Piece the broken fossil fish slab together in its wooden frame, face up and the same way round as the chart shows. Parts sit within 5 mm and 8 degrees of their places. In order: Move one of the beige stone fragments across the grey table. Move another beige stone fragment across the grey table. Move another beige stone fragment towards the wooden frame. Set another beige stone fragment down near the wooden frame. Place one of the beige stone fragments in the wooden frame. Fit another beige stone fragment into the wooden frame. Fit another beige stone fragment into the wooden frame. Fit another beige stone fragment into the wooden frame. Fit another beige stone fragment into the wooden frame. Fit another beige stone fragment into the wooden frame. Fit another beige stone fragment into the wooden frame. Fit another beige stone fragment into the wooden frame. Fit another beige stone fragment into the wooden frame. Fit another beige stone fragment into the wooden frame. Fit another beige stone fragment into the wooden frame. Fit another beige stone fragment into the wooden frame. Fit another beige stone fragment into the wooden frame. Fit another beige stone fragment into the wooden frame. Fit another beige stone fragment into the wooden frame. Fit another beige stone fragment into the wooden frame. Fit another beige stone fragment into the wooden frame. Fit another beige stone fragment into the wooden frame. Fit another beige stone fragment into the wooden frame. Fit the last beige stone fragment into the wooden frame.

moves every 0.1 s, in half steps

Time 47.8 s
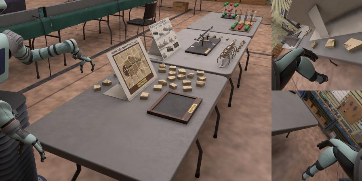C526 R405669451500600500596500472081t513490603i518589604m503590605e328674449 L423675674499600499413499450058t513496605i518425605m503425605e329650664

L589498546501496498500
L589498546
L589498546501498498500
L589498546
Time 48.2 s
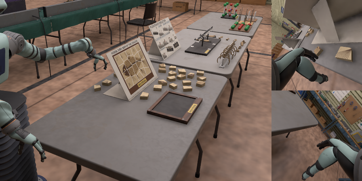C526 R405669451500600500596500472081t513490603i518589604m503590605e328674449 L441676683499600499414499449058t513496605i518425605m503425605e349647666

L589500546502498496500
L589506546504496497500
L587514545
L575520539501498498500
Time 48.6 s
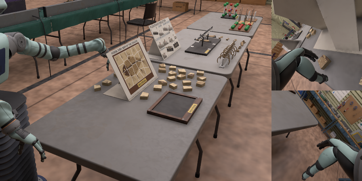C526 R405669451500600500596500472081t513490603i518589604m503590605e328674449 L461678694499600499415499447058t513496605i518425605m503425605e371642661

L557520529502498496500
L534516518504498497500
L512510506
hold
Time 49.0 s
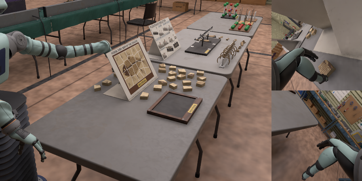C526 R405669451500600500596500472081t513490603i518589604m503590605e328674449 L470683698500600500416500446058t513496605i518425605m503425605e383638656

L499498497
hold
hold
L499510497500498500500
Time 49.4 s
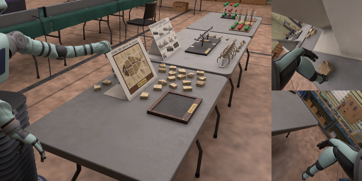C526 R405669451500600500596500472081t513490603i518589604m503590605e328674449 L470683698500600500416500446058t513496605i518425605m503425605e383638656

L499524497
L498526499
L498522499t500498500i500502500m500503500
L499512497t500492500i500508500m500508500
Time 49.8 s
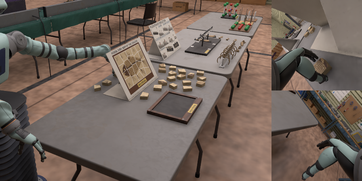C526 R405669451500600500596500472081t513490603i518589604m503590605e328674449 L470689698500600500416500446057t513495605i518425605m503426605e384640654

L499502497t500488500i500511500m500512500
L496498498t500489500i500511500m500511500
L496498498t500498500i500501500m500501500
Lt500493499i500503499m501501499
Lt501486498i500507499m501503499
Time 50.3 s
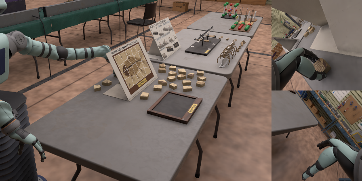C526 R405669451500600500596500472081t513490603i518589604m503590605e328674449 L470690698500600500416500446039t513486605i518435605m503435605e385640654

Lt501483497i500510498m500505499
Lt501485497m500505499
L498494499t501483496i500512498m500508499
L498486499
L496476495
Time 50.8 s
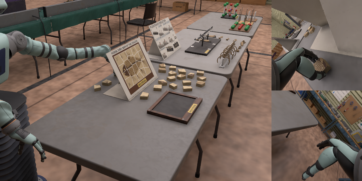C526 R405669451500600500596500472081t513490603i518589604m503590605e328674449 L470689698500600500416500446037t513485604i518436605m504436605e385639654

L489464486
L483456471500502500500
L469456448
L458460424500504500500
